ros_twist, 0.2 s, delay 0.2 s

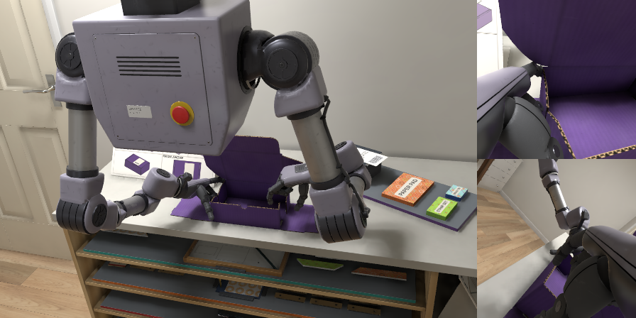R 285 -134 88, 0 40 -92, -28 88 38, 45, tips 15 4 126, 24 85 121, 5 43 74, -11 40 66, -27 37 59. L 333 79 26, 3 -69 -73, -100 -3 -1, 96, tips 16 33 113, 29 -135 102, 5 -40 64, -11 -38 59, -27 -42 101. Base. Camera -794 -418 829, 83 31 -47, 31 -95 -9

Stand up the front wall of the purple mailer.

right_twist: {linear: {x: -0.015, y: 0.074, z: 0.040}, angular: {x: -0.26, y: 0.19, z: -0.84}}
right_gripper: {position: 0.031}
right_thumb: {thumb_x: 0.001, thumb_y: 0.036, thumb_z: -0.048}
right_index: {index_x: 0.001, index_y: -0.012, index_z: -0.004}
right_middle: {middle_x: 0.000, middle_y: 0.000, middle_z: 0.000}
right_ring: {ring_x: 0.000, ring_y: 0.000, ring_z: 0.000}
right_little: {little_x: 0.000, little_y: 0.000, little_z: 0.000}
left_twist: {linear: {x: 0.000, y: 0.000, z: 0.000}, angular: {x: 0.00, y: 0.00, z: 0.00}}
left_gripper: {position: 0.091}
left_thumb: {thumb_x: 0.000, thumb_y: 0.000, thumb_z: 0.000}
left_index: {index_x: 0.000, index_y: 0.000, index_z: 0.000}
left_middle: {middle_x: 0.000, middle_y: 0.000, middle_z: 0.000}
left_ring: {ring_x: 0.000, ring_y: 0.000, ring_z: 0.000}
left_little: {little_x: 0.000, little_y: 0.000, little_z: 0.000}
cmd_vel: {linear: {x: 0.000, y: 0.000}, angular: {z: 0.00}}
